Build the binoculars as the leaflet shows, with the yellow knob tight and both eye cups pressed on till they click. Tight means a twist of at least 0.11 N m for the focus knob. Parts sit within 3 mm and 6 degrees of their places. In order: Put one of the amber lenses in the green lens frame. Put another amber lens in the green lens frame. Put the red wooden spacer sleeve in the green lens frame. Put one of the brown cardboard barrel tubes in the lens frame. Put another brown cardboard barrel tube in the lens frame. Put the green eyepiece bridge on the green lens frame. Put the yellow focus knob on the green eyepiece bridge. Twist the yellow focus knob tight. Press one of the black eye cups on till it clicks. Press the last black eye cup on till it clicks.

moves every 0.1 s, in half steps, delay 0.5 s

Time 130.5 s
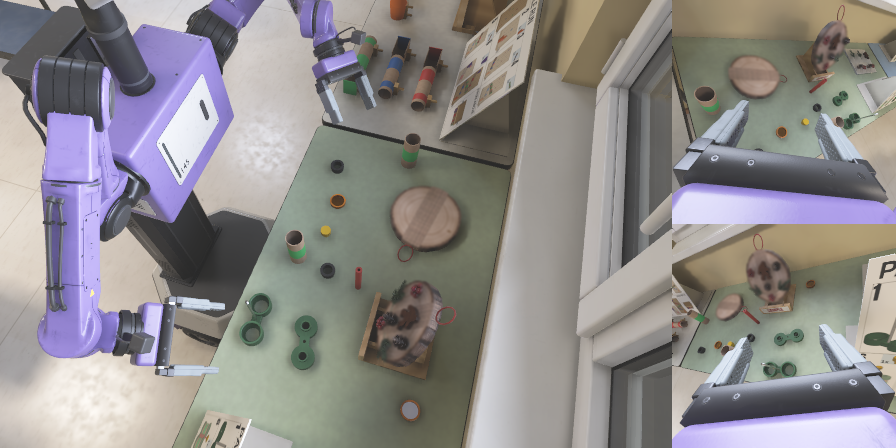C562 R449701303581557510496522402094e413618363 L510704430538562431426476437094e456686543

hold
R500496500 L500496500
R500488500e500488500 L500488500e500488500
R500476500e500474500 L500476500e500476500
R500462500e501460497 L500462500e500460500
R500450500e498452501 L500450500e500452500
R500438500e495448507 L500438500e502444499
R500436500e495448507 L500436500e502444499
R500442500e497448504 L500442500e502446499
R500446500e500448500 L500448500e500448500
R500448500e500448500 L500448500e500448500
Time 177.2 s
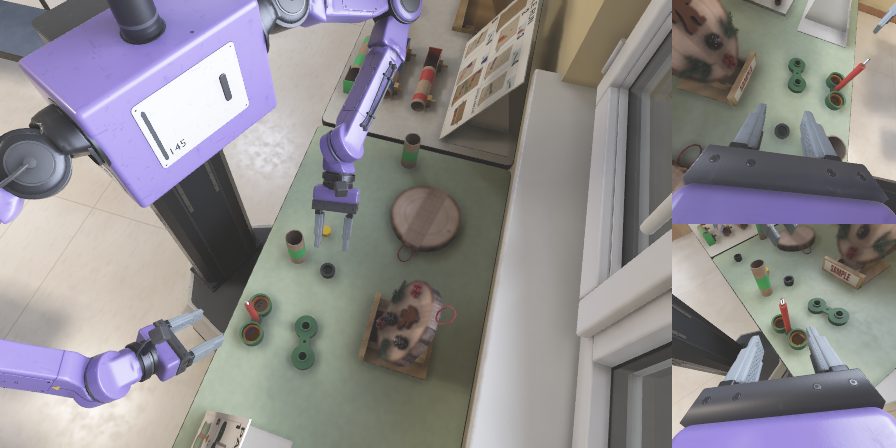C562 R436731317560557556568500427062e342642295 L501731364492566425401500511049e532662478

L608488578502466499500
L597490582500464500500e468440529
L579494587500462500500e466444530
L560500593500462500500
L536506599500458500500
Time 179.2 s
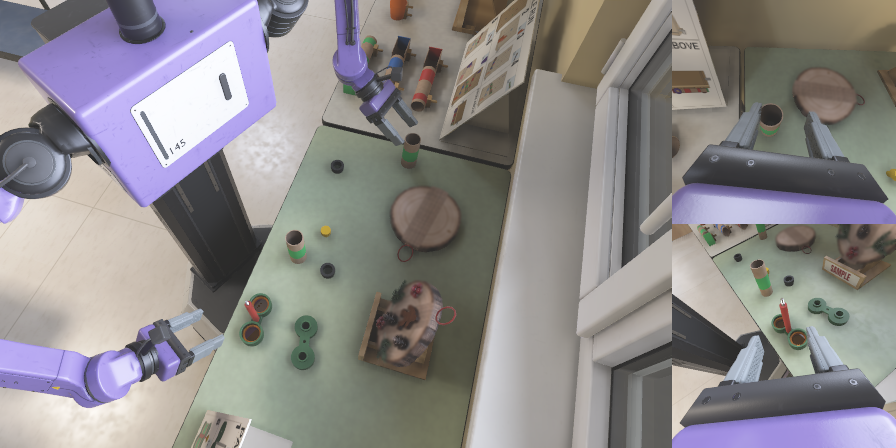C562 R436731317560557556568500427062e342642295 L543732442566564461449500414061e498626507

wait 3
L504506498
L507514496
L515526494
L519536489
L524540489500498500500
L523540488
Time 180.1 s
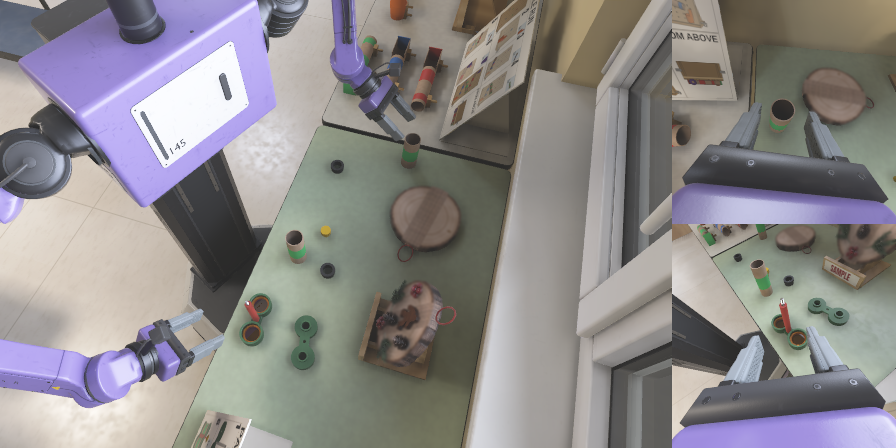C562 R436731317560557556568500427062e342642295 L543733444567564463452500412061e498626508

L521536489
L518530490
L512522493
L507516496
L504508498
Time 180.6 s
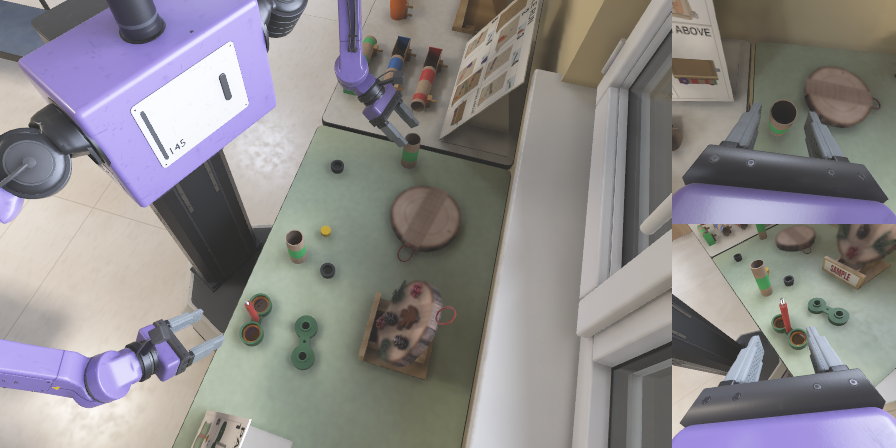C562 R436731317560557556568500427062e342642295 L546738443567564463452500412061e503631506

hold
hold
hold
L500500500500500500477
hold
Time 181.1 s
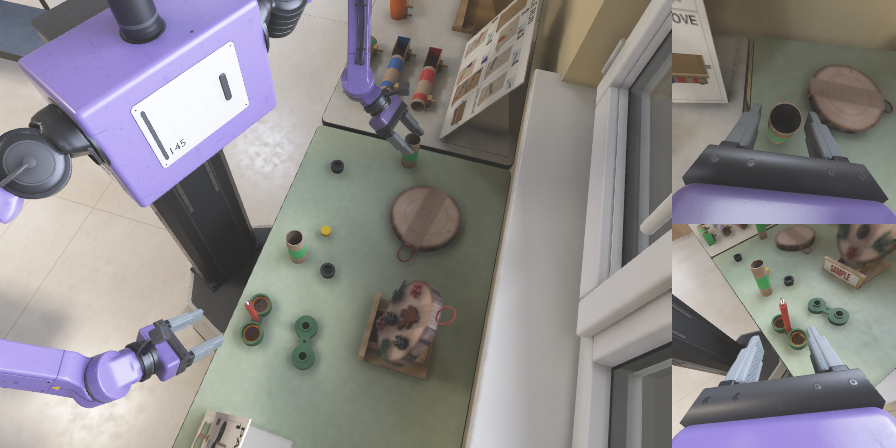C562 R436731317560557556568500427062e342642295 L550745441567564463452500412061e510637503

hold
hold
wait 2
L500496500
L500490500
L499482494500502500500
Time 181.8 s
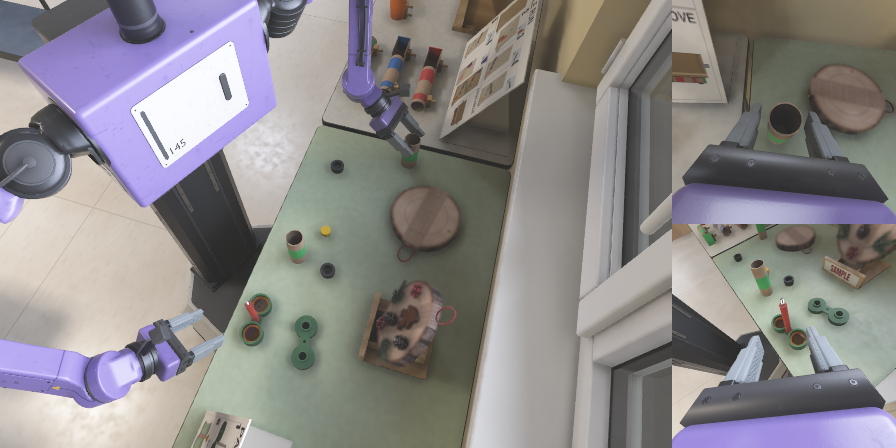C562 R436731317560557556568500427062e342642295 L550745441567564463452500412040e511637503

L497472486500506500500
L493464467500510500500
L491458446500516500500
L486460419500524500500
L480462397500532500500
L477468378500536500500
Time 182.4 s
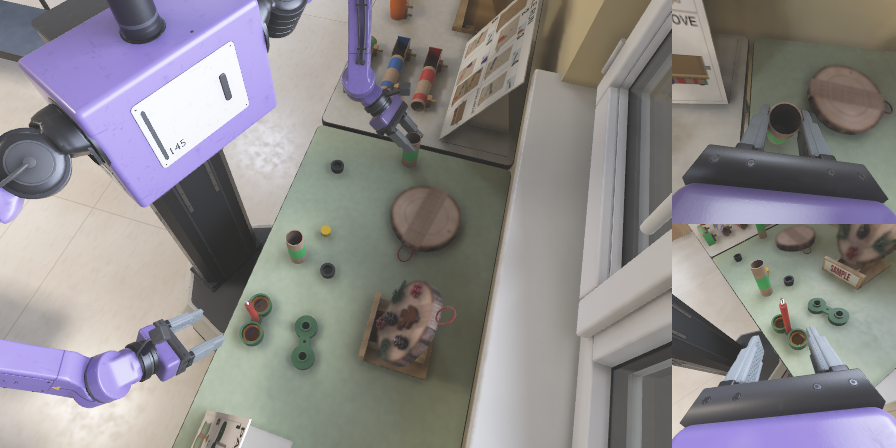C562 R436731317560557556568500427062e342642295 L550743440567564463452500412040e509636504

L474470368500540500500
L474472364499540498500
L473472362499542498500
L469472364500542500500
L465474369500542500500
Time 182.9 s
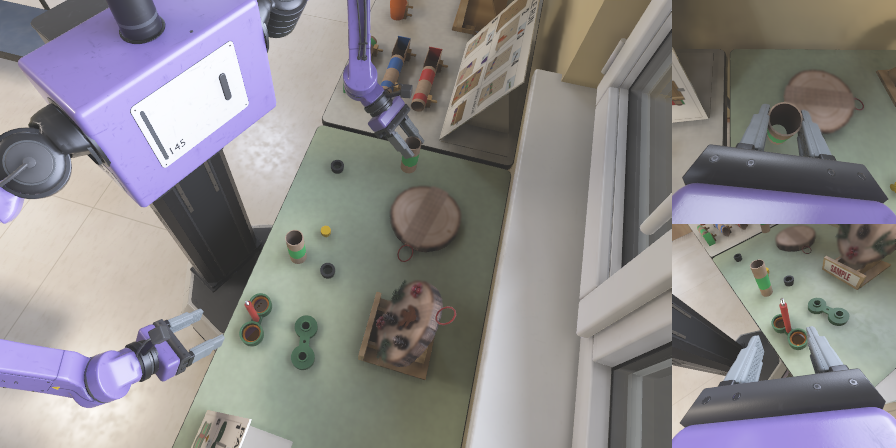C562 R436731317560557556568500427062e342642295 L548736428562565455441500419040e508634504

L455478376498540501500
L442484386498538501500
L424490398498534501500
L407496412500532500500e545542437
L392504422500530500500e541548437
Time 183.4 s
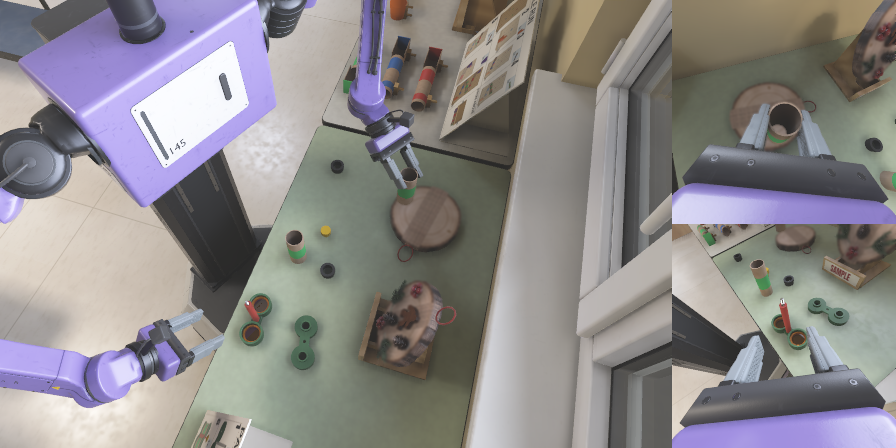C562 R436731317560557556568500427062e342642295 L541729396544564437418501443040e522642495

L383508432500528500500
L378508434500528500500
L376508435500528500500
L374510436500528500500
L374510436500526500500
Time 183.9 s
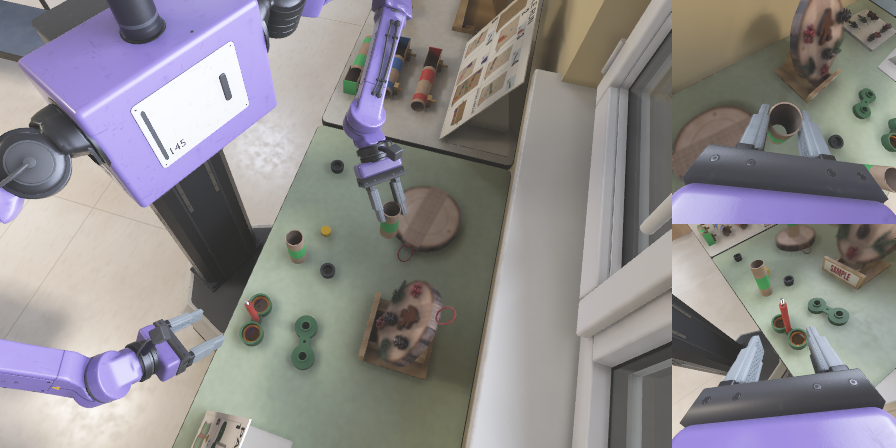C562 R436731317560557556568500427062e342642295 L526727373525564428406500467040e533651481

L374510436500526500500e509562391
L374510436501526502500
L375510438501528502500
L375510438500528500500
L382512441500526500500
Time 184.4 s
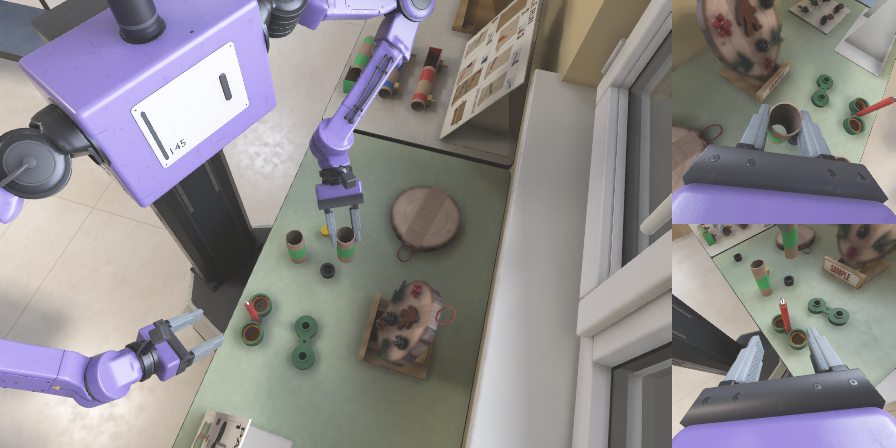C562 R436731317560557556568500427062e342642295 L502729360511564424401501486040e538661466

L392514447498524501500
L410516456498520501500
L430516468500516500500
L452516478501510502500e478522464
L474514489501506502500
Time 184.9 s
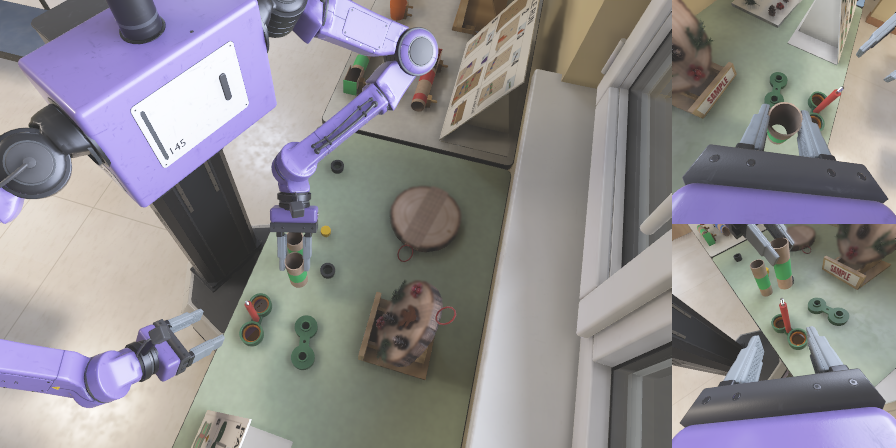C562 R436731317560557556568500427062e342642295 L474731346496564424400500506040e538673440

L488510495
hold
hold
hold
hold
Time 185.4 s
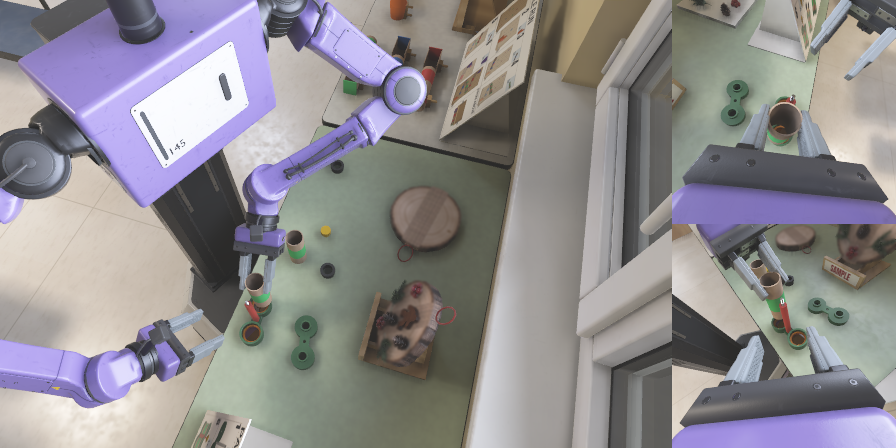C562 R436731317560557556568500427062e342642295 L455735337485564425402500520040e531681423

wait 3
L500502500
L500506500
L500514500
L500520500
L500524500
L500524500
L500520500
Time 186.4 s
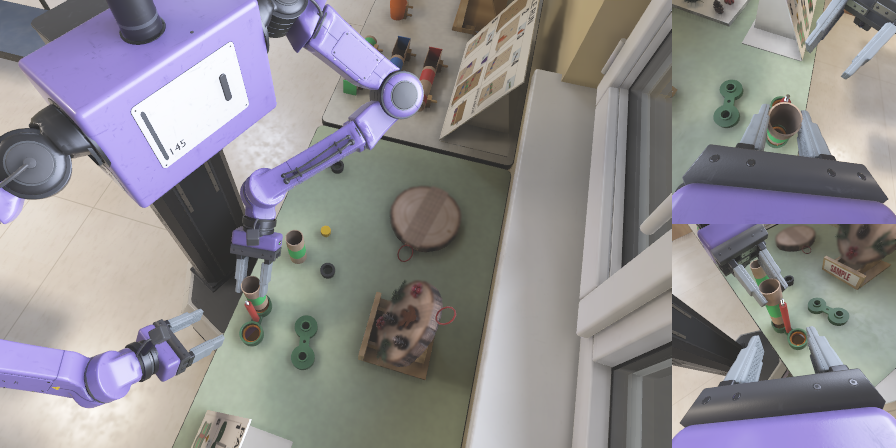C562 R436731317560557556568500427062e342642295 L454736336484564425402500520040e531681423

L500514500
L500508500
hold
hold
hold
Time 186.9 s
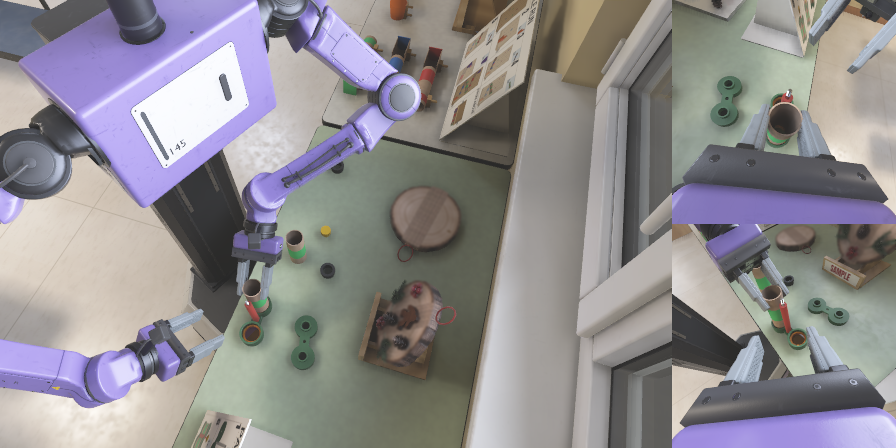C562 R436731317560557556568500427062e342642295 L454740336484564425402500521040e529683423

L500500500500500500513
hold
hold
hold
L502496504
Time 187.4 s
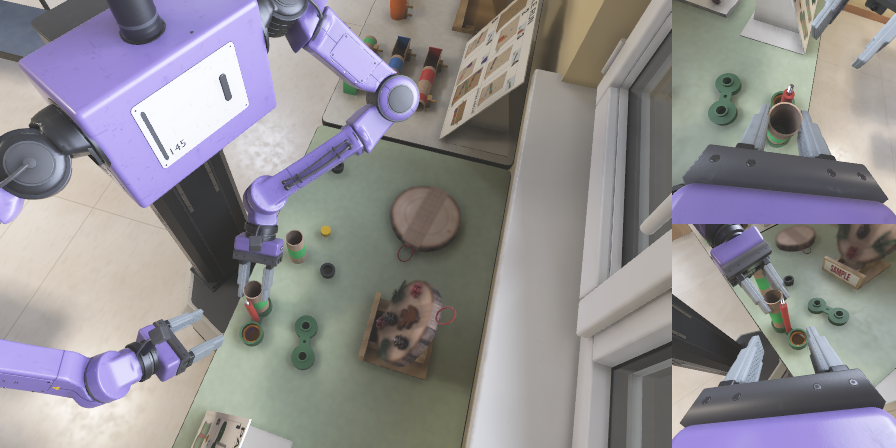C562 R436731317560557556568500427062e342642295 L454742336484564425402500521040e529684423

L501492506
L505484513500502500500
L508474519
R505498504500498500500 L516460521502506499503
R510496510500496500500 L527448520505510497500
R523490522500490500500 L545438512510518497506
R537482535500484500500 L562434501513524495500
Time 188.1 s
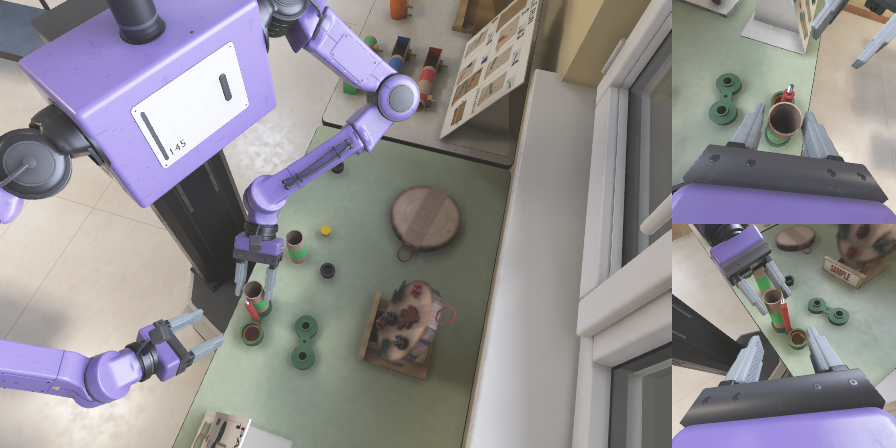C562 R436731317560557556568500427062e342642295 L454741337484564425402500521053e530683424

R553478551498476501500 L576430488518530495506
R566476567498470501500 L587428480519536492500
R575480580498468501500e564558467 L594430472519538492505e533336489
R574488590496468502500 L597440465515534494500
R573500597495472503500 L594458460506530499500
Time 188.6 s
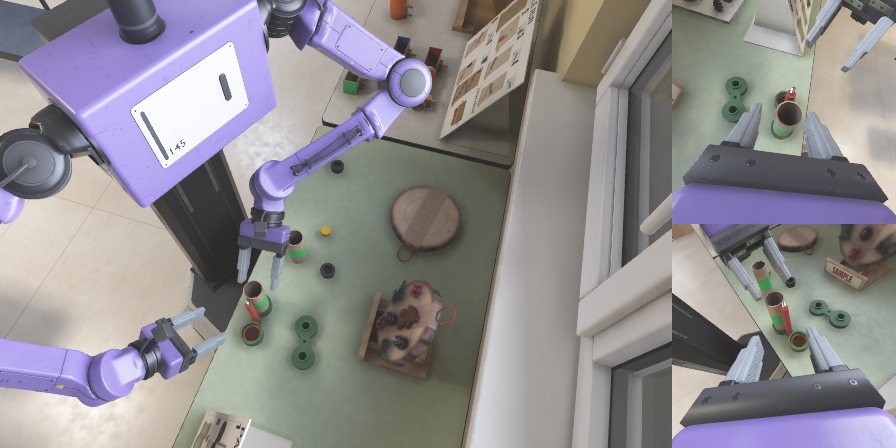C562 R439730319558557558571500430062e344644294 L460731340480567429404500528060e538670426

R570510603495474503500 L594482456497524504500
R566518605495476503500 L595508448487516509500
R563524607492478502500 L591534446478508514500
R557524601492480502500 L583550448474504519503
R550522589494484501500 L573554458476500518500
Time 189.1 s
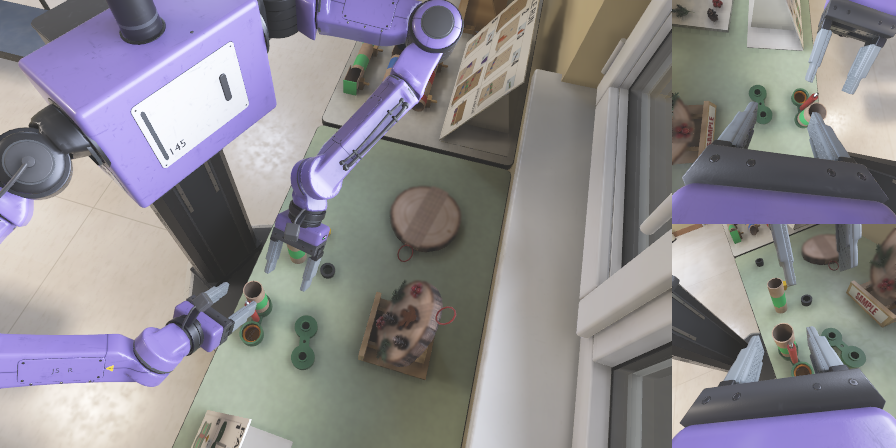C562 R452726333544558568584500445062e354653288 L476719336468576443413501550071e545643425

R539516568494488501500e577536508 L558548468478500514500
R526512547496492500500 L540536478483498511500
R515508528497494499500 L522524486
R506504515 L511512494495498503500
L504504498
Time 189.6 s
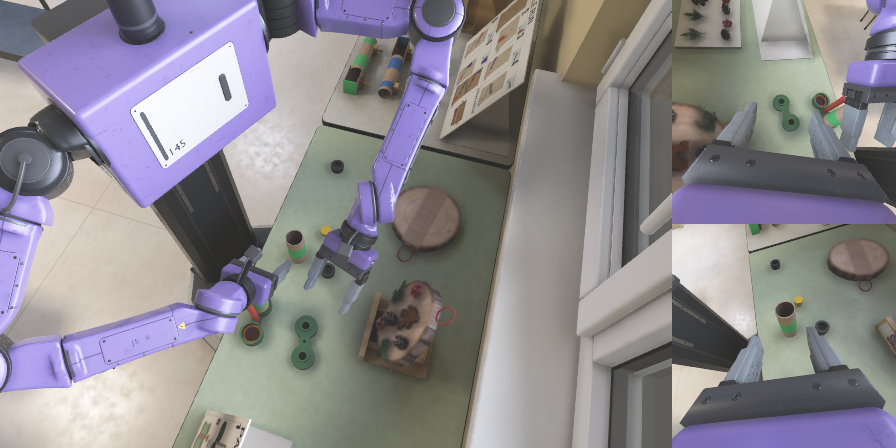C562 R468730357529562573593500463062e382669284 L497722324455567440420500560074e545651429

L500500500498500501500
hold
hold
L500500500
hold
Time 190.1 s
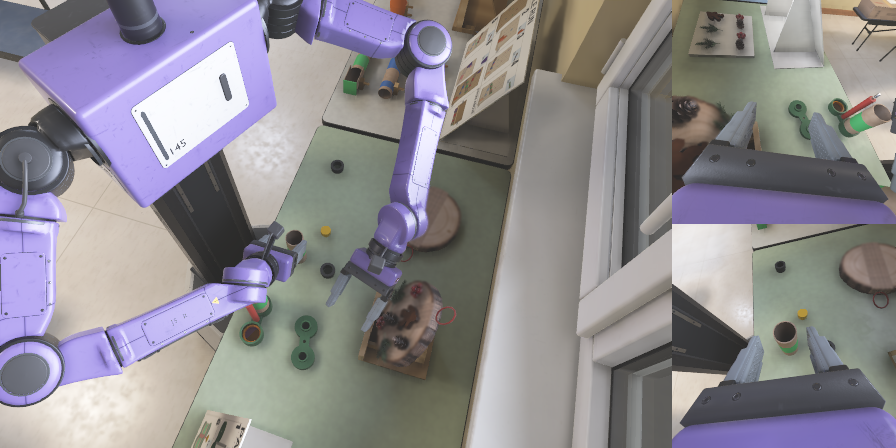C562 R473733365525564573595500468062e390672285 L504728320452558434420500559074e542662432

hold
R502506504
R505514509
R507526517
R508534523
R507540526
R508542527
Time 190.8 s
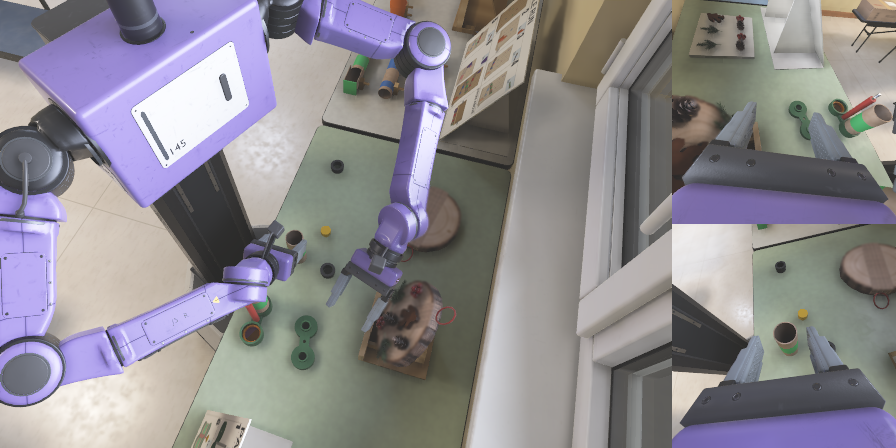C562 R473733366525564573595499468062e390672285 L504728320451557434420500559074e542663432

R506538524
R506532519
R505522513
R503516510
hold
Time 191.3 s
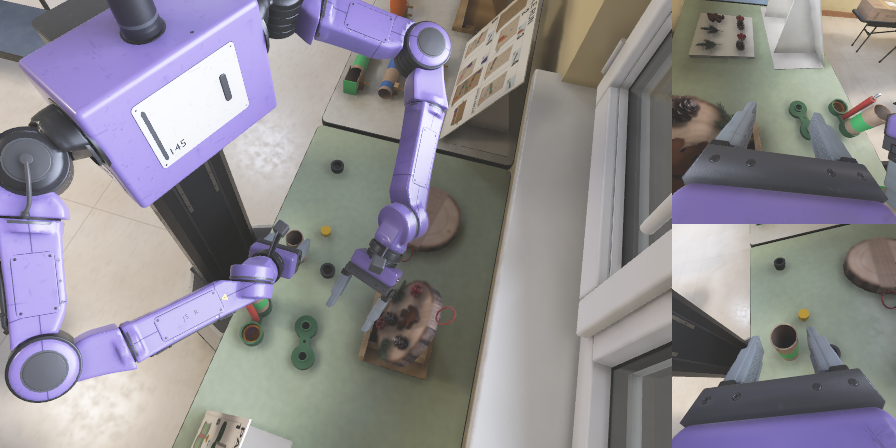C562 R474739370524564573595500468062e393676287 L504728320451557434420500559074e542663432

hold
hold
R500500500501500502500
hold
hold
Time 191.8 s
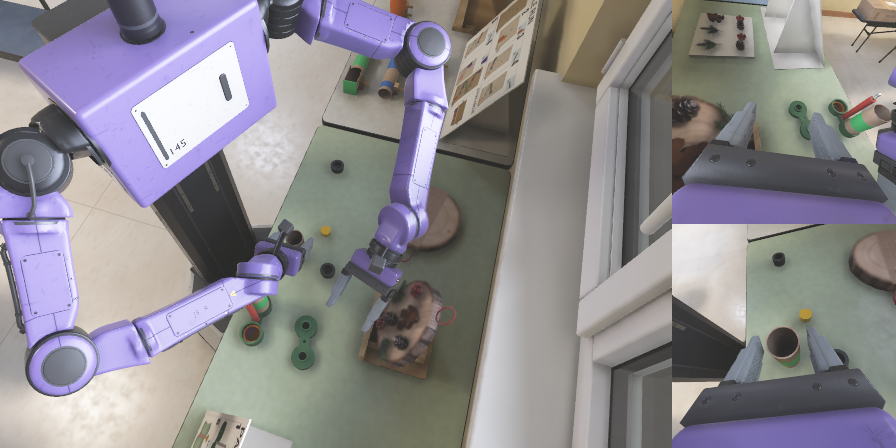C562 R475745373525564573595500468062e397680289 L504728320451557434420500559074e542663432

hold
R500500500500500500476
hold
hold
hold
R498496501
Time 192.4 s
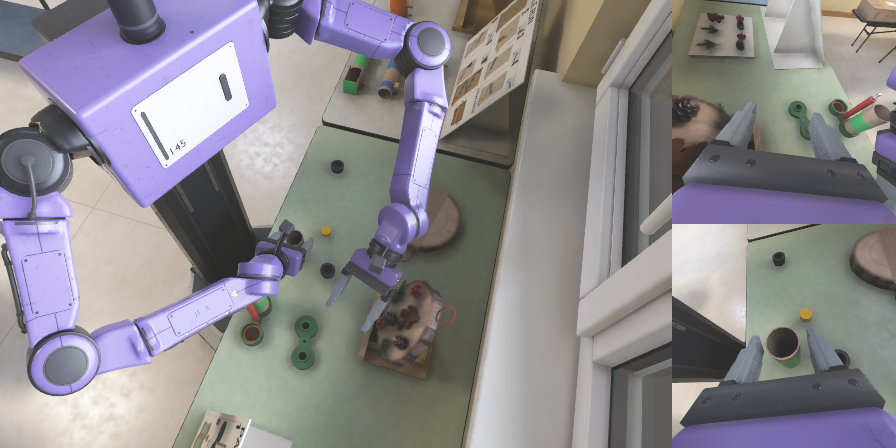C562 R475745373524564573595500468062e397680290 L504728320451557434420500559074e542663432

R498490501
R500482496
R500472487500502500500
R498466471500506500500
R496460455500508500500
R496460429500510500500
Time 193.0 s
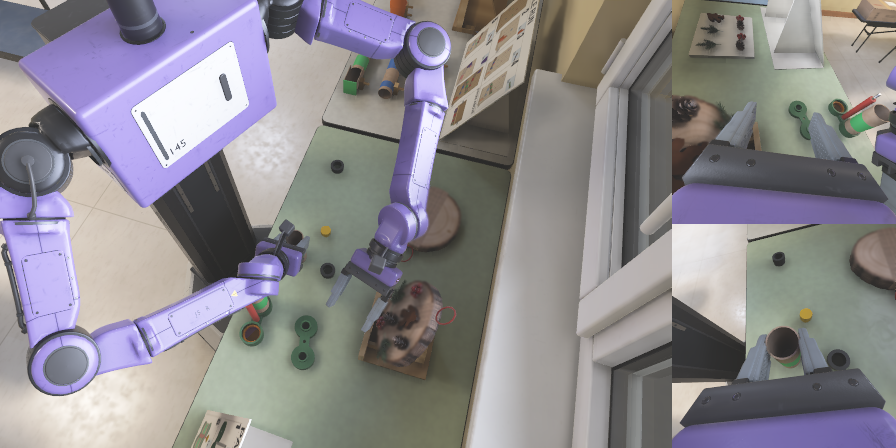C562 R475745373524564573595500468041e397680290 L504728320451557434420500559074e542663432

R496462409500514500500
R494466392500516500500
R492470381500518500500
R492472377500518500500
R491474375500518500500
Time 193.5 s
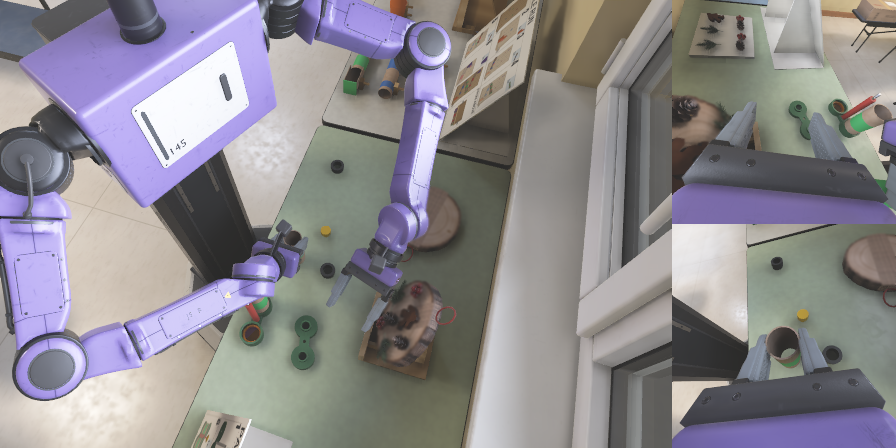C562 R475738368527564572594500465041e392675286 L504728320451557434420500559074e542663432

R486476382500518500500
R478482393500520500500
R465490414500520500500
R448502437500520500500
R434512463500520500500
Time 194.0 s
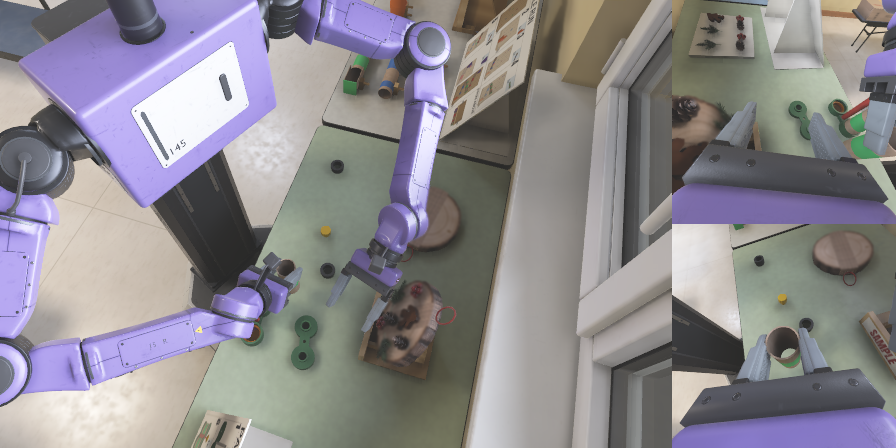C562 R473732346535564568589500455041e380667283 L504728320451557434420500559074e542663432

R428524485500518500500
R430530502500516500500
R440532507500512500500
R458526507500508500500
R476518506
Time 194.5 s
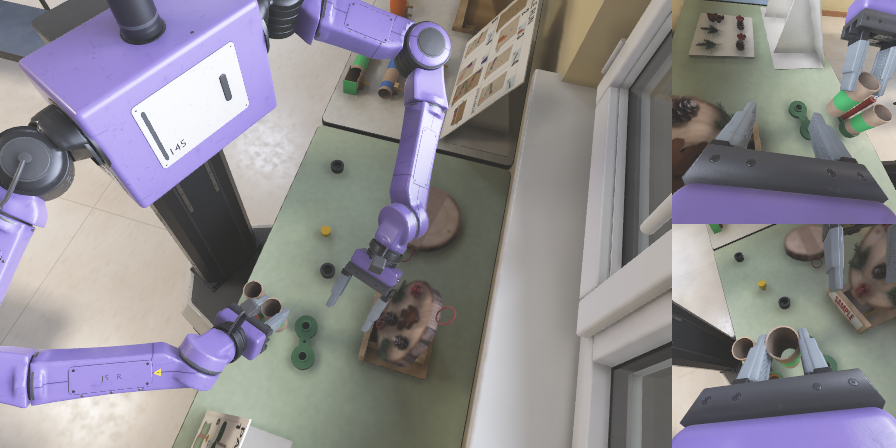C562 R466729324545564562581500441041e363658285 L504728320451557434420500559074e542663432

R490512503
hold
hold
hold
hold
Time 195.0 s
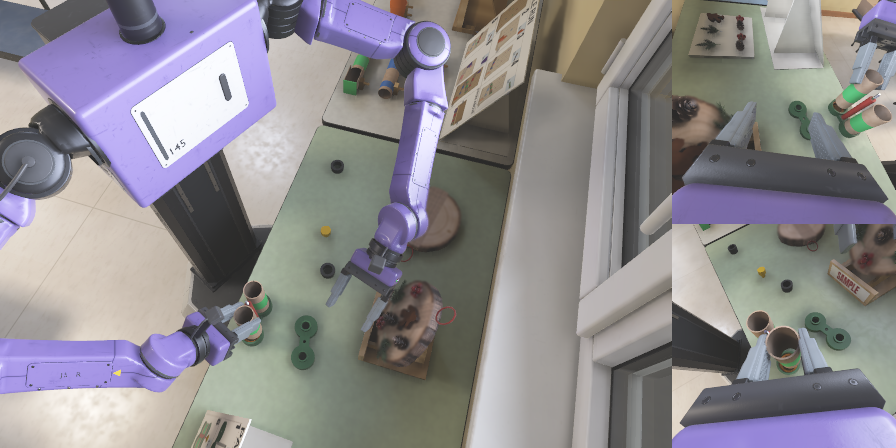C562 R453734324552564557574500433041e354654288 L504728320451557434420500559074e542663432

hold
R500500500
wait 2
R500504500500502500500
R499508498
R499514498502502499500
R499520498
R499524498
R499526498
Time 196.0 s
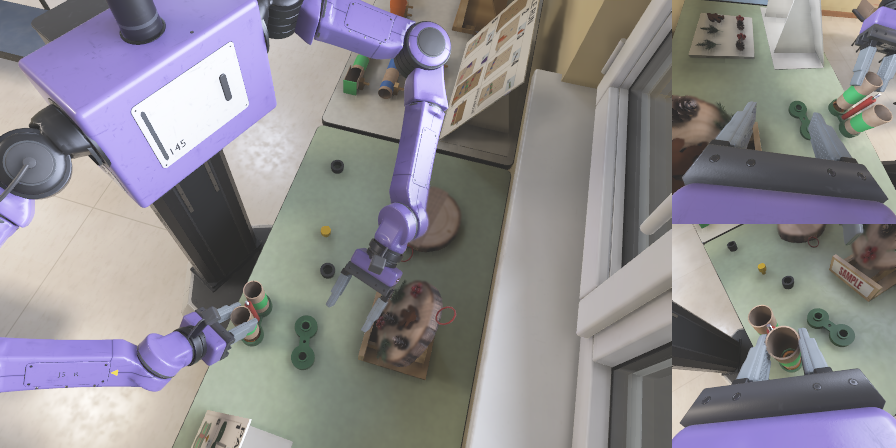C562 R452736324552564557574500433041e354654288 L504728320451557434420500559074e542663432

R498520501
R498516501
R500508500
hold
hold
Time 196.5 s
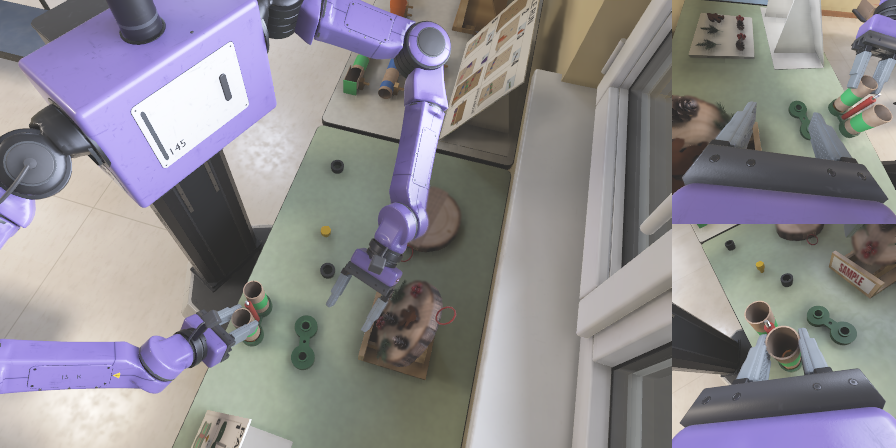C562 R452739323552564557573500432041e355656288 L504728320451557434420500559074e542663432

R500500500500500500513
hold
hold
hold
R500498500 L498502501
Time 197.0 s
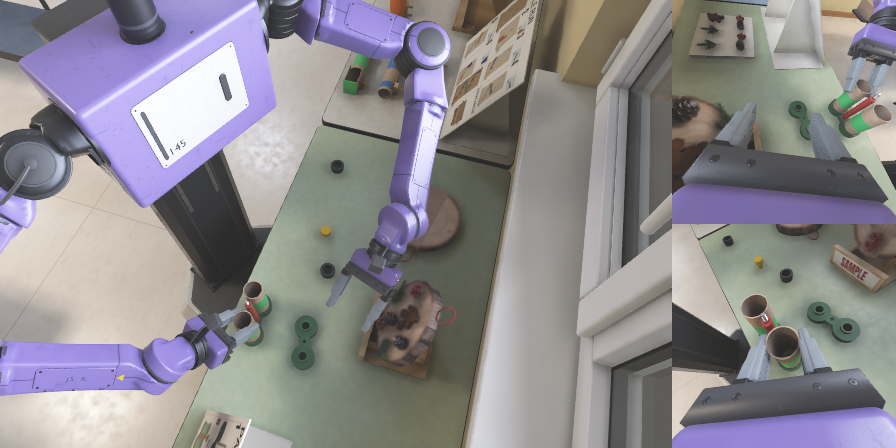C562 R452742324552564557573500432041e356657288 L504728320451557434420500559074e542663432

R498494496 L493508504
R494488494 L486516508500504500500
R489476488 L472530515500506500500
R484464484502502499497 L457546521500508500500
R477450478504506498500 L443562529500512500500
R473440480504510495496 L434572534500514500500
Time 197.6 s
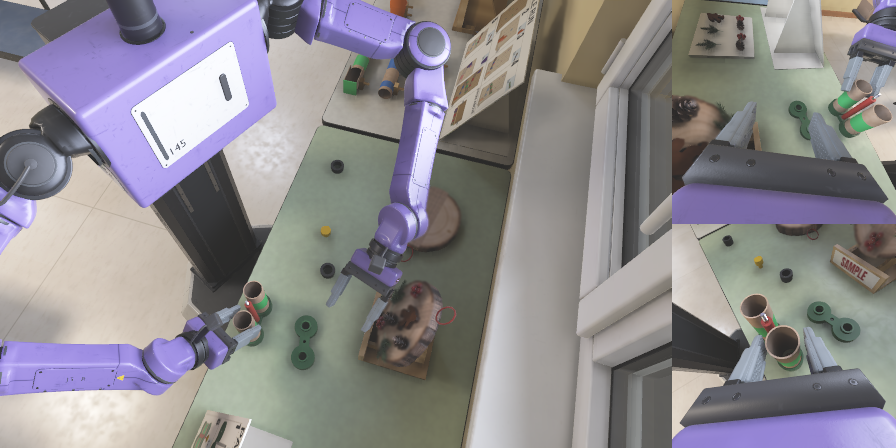C562 R452742324552564557573500432054e356657288 L504728320451557434420500559074e542663432

R475438484506514494500 L437570534500514500500
R480442488508516493500 L442562532500512500500
R487454493508514493500 L456548524500508500500
R491468496506512494500 L470534516500506500500
R496482500 L484518509
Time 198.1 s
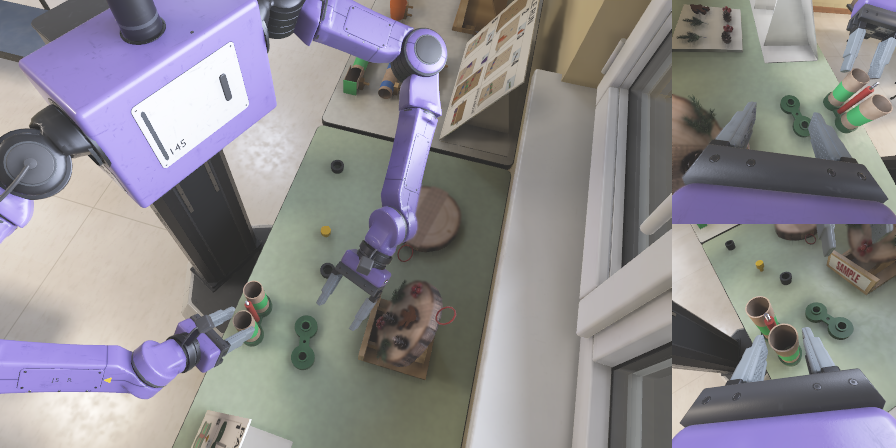C562 R449735320554563556572500430048e350650290 L496737324447557437423500564074e540669432

hold
R500498500 L498502501
hold
hold
hold
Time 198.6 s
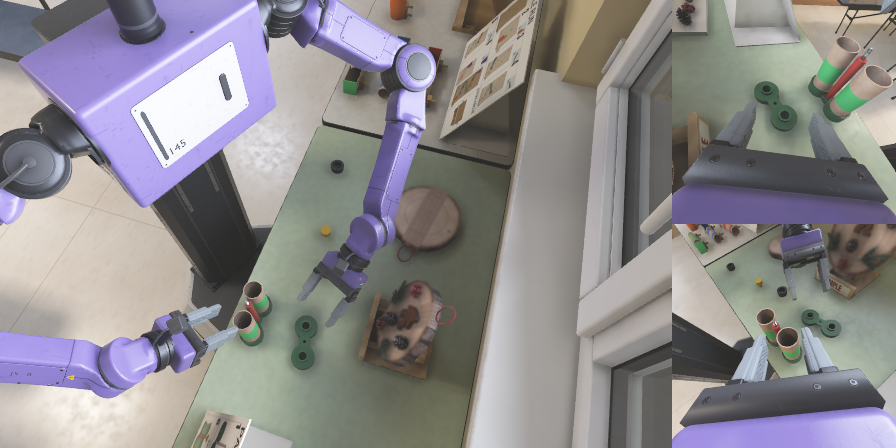C562 R445724318562558553564501423048e343643294 L486749330443557441428500570074e536676433

hold
L498506496
L494514494
L487526489
L482534483
L480540479
L480542479
L483536482
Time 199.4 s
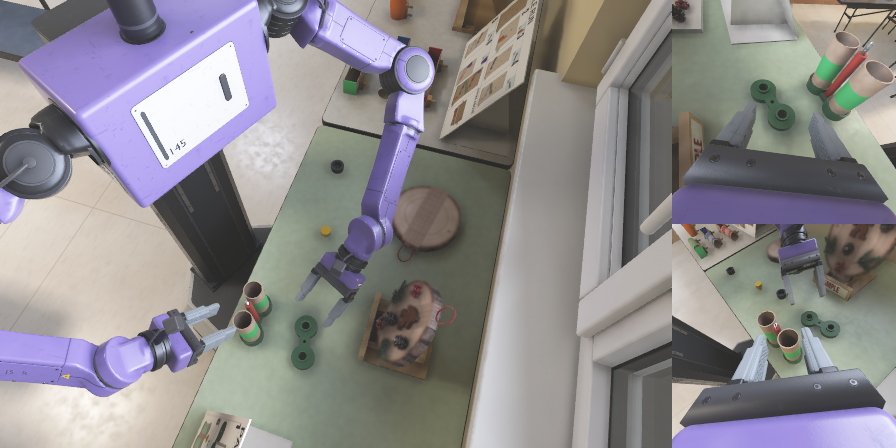C562 R445724318563557553564501423048e343642294 L485750330443557441429500570074e536677432

L485532485
L490522490
L493514492
L498508496
L499504498
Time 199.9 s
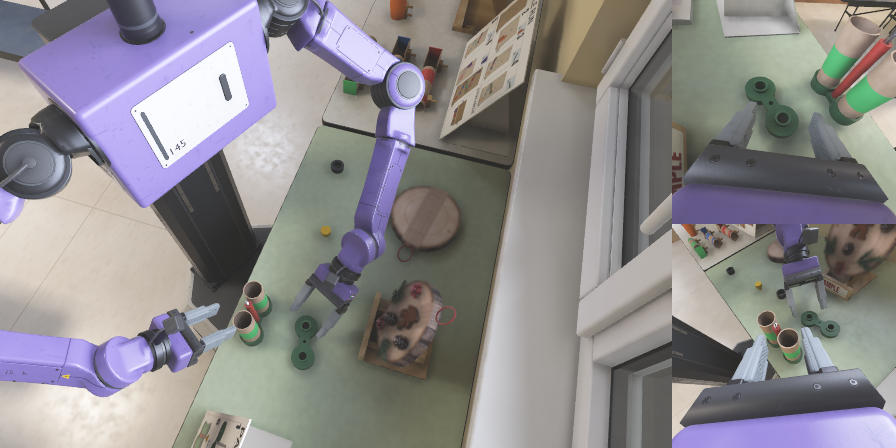C562 R445724318563557553564501423048e343642294 L481758326442557442429500570074e531683427

hold
hold
L500500500500500500471
hold
hold
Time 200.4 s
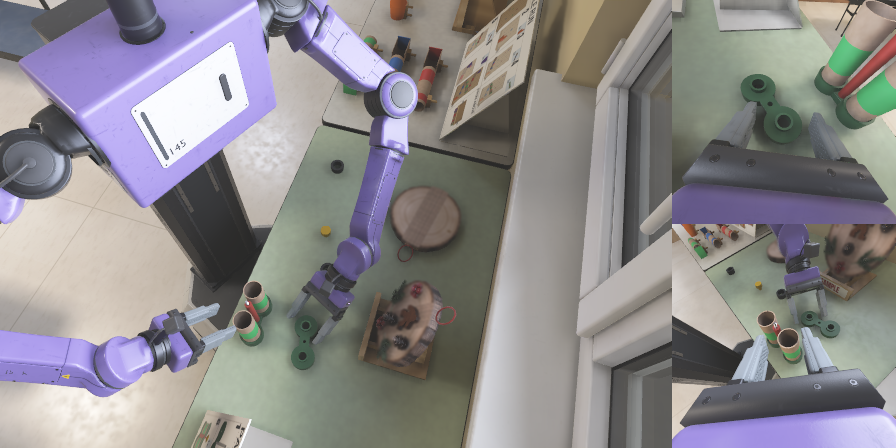C562 R445724318563557553564501423048e343642294 L479761324443557441429500570074e528685425

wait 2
L500494500500500500492
L500486500
L497472504
L495458507500504500500
L490438515500508500500
L486424521500514500500e540442506
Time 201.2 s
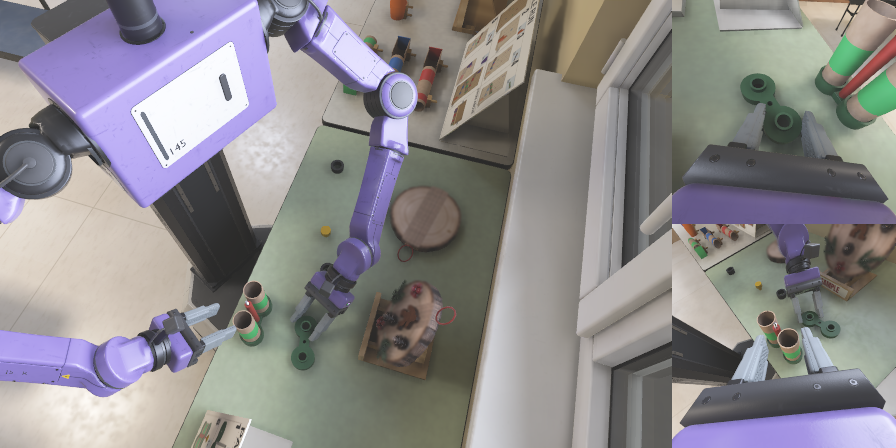C562 R445724318563557553564501423048e343642294 L479762324443557441429500570051e528685425

L478408530500518500500
L473402538500522500500
L463402541501522502500
L450408538501520502500
L436420533501514502500
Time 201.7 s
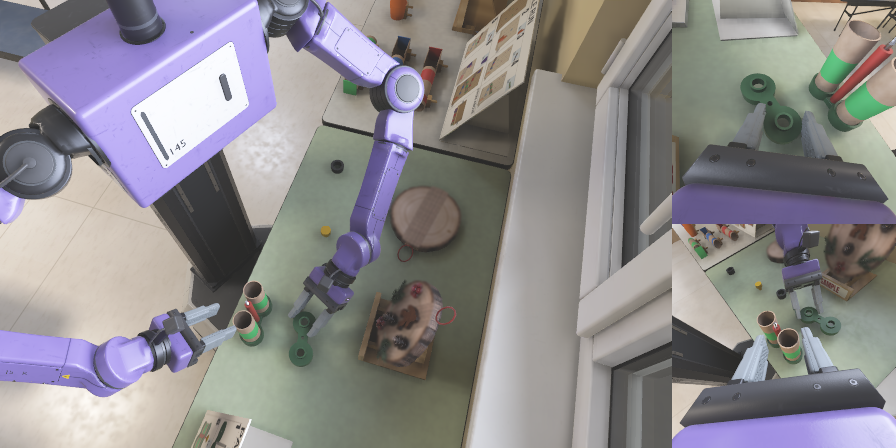C562 R445724318563557553564501423048e343642294 L479755325442557442430500571051e532681426

L426436527
L419458519500500500500
L422476511500496500500
L430490506500494500500e493430420
L446498505e490484456
